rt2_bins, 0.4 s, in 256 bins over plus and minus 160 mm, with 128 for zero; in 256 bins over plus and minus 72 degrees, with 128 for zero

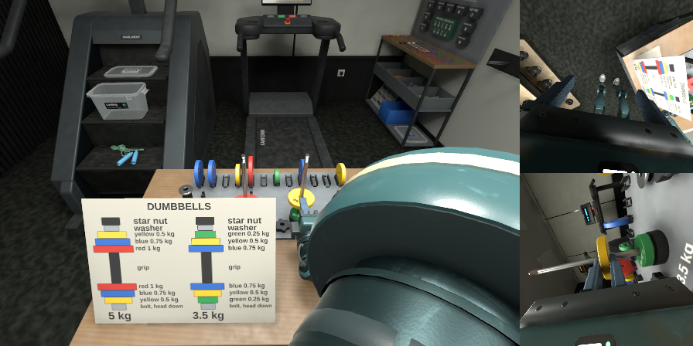R 343 -551 104, 67 -74 1, 1 -1 -100, 14. L 547 179 496, 0 0 -100, 0 -100 0, 110. Base. Head -49 39. Camera 86 -65 656, 51 -59 -63, -75 -66 0

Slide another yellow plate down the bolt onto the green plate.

0 128 127 108 128 128 128 255 128 128 128 128 128 128 0 128 128 128 128 128
